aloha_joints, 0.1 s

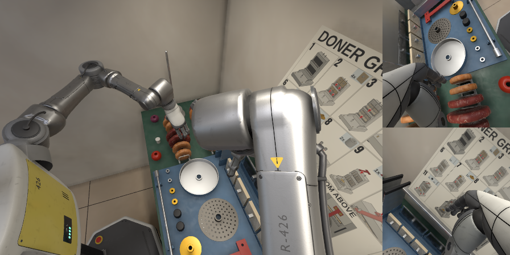R joints 89 59 -43 95 -107 100 -130, 620 -170 511, 0 0 -100, 100 0 0, 104, tips 9 -10 133, 25 112 135, 7 113 135, -11 113 131. L joints 63 69 -61 122 80 -73 -17, 583 267 217, 11 43 -90, -19 89 40, 104, tips 8 17 129, 25 -114 134, 6 -114 135, -11 -115 131. Torso joints 689. Base. Camera 400 -318 899, 28 60 -75, 88 -46 -4
[1.092, 1.204, -1.064, 2.130, 1.397, -1.282, -0.298, 1.00, 0.008, 0.017, 0.129, 0.025, -0.114, 0.134, 0.006, -0.114, 0.135, -0.011, -0.115, 0.131, 1.552, 1.038, -0.743, 1.664, -1.862, 1.752, -2.274, 1.00, 0.009, -0.010, 0.133, 0.025, 0.112, 0.135, 0.007, 0.113, 0.135, -0.011, 0.113, 0.131, 0.689, 0.000, 0.000, 0.000]

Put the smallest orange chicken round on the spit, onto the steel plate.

[1.045, 1.217, -1.055, 2.185, 1.303, -1.202, -0.115, 1.00, 0.009, 0.011, 0.133, 0.025, -0.111, 0.135, 0.006, -0.110, 0.135, -0.011, -0.112, 0.132, 1.555, 1.037, -0.743, 1.661, -1.861, 1.754, -2.276, 1.00, 0.009, -0.010, 0.133, 0.025, 0.112, 0.135, 0.007, 0.113, 0.135, -0.011, 0.114, 0.131, 0.687, 0.000, 0.000, 0.000]
